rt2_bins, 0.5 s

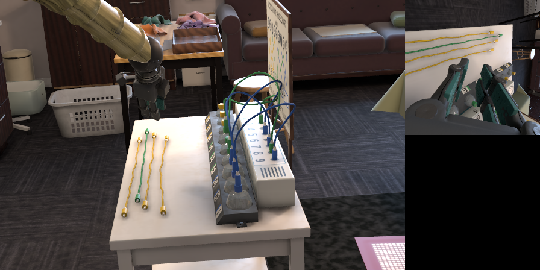R 720 -176 999, 19 60 -78, 62 54 57, 25. Base. Camera 303 -1841 1515, 30 90 -33, 94 -33 -6

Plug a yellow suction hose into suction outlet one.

0 148 196 120 170 174 91 154 128 128 128
